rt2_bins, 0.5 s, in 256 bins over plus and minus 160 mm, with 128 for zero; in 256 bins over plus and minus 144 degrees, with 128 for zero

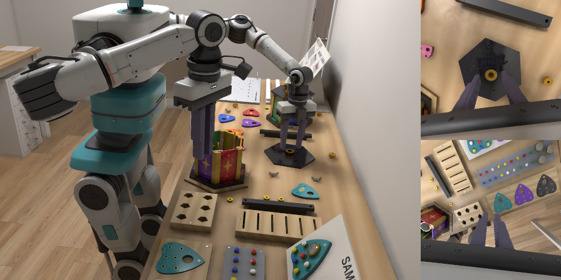R 349 -389 287, 0 0 -100, -48 -88 0, 16. L 580 153 47, 0 -1 -100, 91 42 -1, 52. Base. Camera 471 -1092 683, -13 88 -46, 99 17 4

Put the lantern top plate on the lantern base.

0 128 128 128 128 128 128 224 128 128 112 128 128 128 180 128 128 128
